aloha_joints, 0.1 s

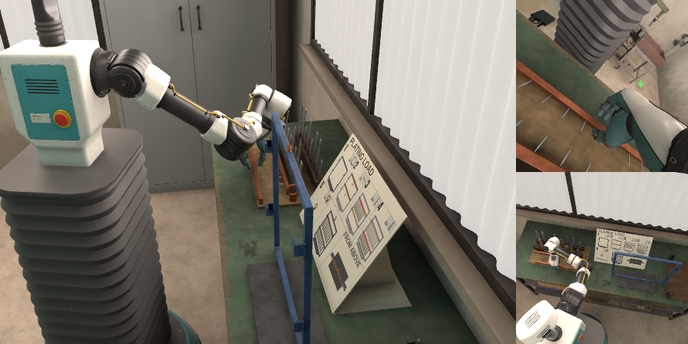R joints 11 49 85 80 -107 -104, 345 -447 827, 2 -7 -100, -30 95 -7, 24, tips 15 27 125, 21 66 125, 4 66 126, -12 67 122, -28 69 109. Torso joints 367. Base. Camera -1208 -684 1681, 86 13 -49, 13 -99 -3
[0.199, 0.851, 1.486, 1.396, -1.866, -1.818, 0.25, 0.015, 0.027, 0.125, 0.021, 0.066, 0.125, 0.004, 0.066, 0.126, -0.012, 0.067, 0.122, -0.028, 0.069, 0.109, 0.367, 0.000, 0.000, 0.000]

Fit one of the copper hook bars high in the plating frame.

[0.210, 0.815, 1.440, 1.346, -1.864, -1.859, 0.25, 0.015, 0.027, 0.125, 0.021, 0.066, 0.126, 0.004, 0.066, 0.126, -0.012, 0.067, 0.122, -0.028, 0.069, 0.109, 0.367, 0.000, 0.000, 0.001]
